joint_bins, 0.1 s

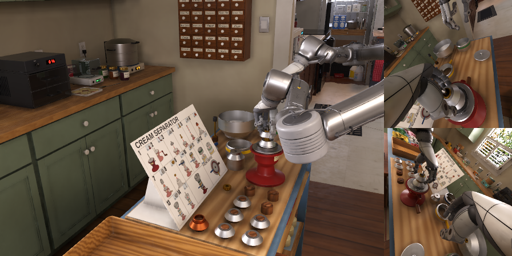R joints 45 67 -45 141 58 -70 40, 522 -189 267, 0 0 -100, 76 65 0, 30, tips 15 28 134, 26 74 135, 7 74 136, -11 43 71. L joints 52 51 -59 130 55 -68 36, 534 64 200, -9 3 -100, -64 76 8, 52, tips 13 -16 134, 26 -85 135, 7 -85 135, -11 -46 61. Torso joints 808. Base. Camera 267 1254 679, 41 -84 -35, -90 -43 -2

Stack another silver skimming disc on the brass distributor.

128 128 128 128 128 128 128 74 128 128 128 128 128 128 128 128 128 128 128 128 123 127 126 128 117 132 128 92 128 128 128 128 128 128 128 128 128 128 128 128 128 128 128 128
